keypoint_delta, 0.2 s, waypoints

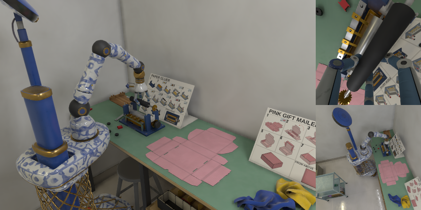R -149 751 1637, 0 100 2, 73 -1 68, 40, tips 0 -23 149, 25 17 147, -25 17 146. Base. Camera 915, -2 43 90, 100 6 0

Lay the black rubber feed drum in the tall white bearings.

R505517492510500508488501487t500528485i491480493m508480494 B500500500
